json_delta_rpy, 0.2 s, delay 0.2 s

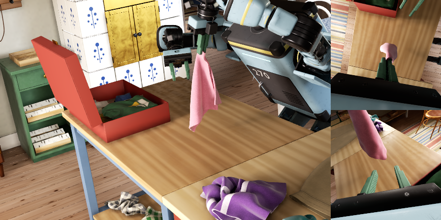R 485 -91 198, 35 74 -58, 90 -43 1, 45. L 526 136 354, 10 -27 -96, -100 0 -10, 3. Base. Camera 1375 1458 791, -43 -82 -38, -86 50 -11

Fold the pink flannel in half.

{"left": {"grip": 0.01}}
